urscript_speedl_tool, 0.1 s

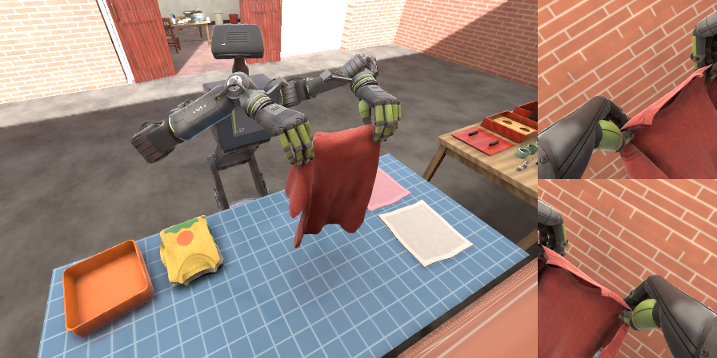R 85 331 436, 45 80 -40, 49 -59 -64, 0, tips 15 39 125, 22 50 126, 5 47 126, -13 47 122, -27 49 109. L 263 337 519, 5 81 -59, -21 58 79, 0, tips 15 -44 123, 19 -57 125, 3 -54 124, -12 -51 122, -27 -53 109. Base. Camera 1607, 0 68 74, 100 0 0

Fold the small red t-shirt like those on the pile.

speedl(in_tool([-0.024, 0.073, 0.080, -0.06, 0.00, -0.05]), a=5) # right
rq_move(255) # right
set_thumb([0.000, 0.000, 0.000]) # right
set_index([0.000, 0.000, 0.000]) # right
set_middle([0.000, 0.000, 0.000]) # right
set_ring([0.000, 0.000, 0.000]) # right
set_little([0.000, 0.000, 0.000]) # right
speedl(in_tool([-0.040, -0.074, 0.068, 0.07, -0.04, 0.02]), a=5) # left
rq_move(255) # left
set_thumb([0.000, 0.000, 0.000]) # left
set_index([0.000, 0.000, 0.000]) # left
set_middle([0.000, 0.000, 0.000]) # left
set_ring([0.000, 0.000, 0.000]) # left
set_little([0.000, 0.000, 0.000]) # left
set_base([0.000, 0.000, 0.00])
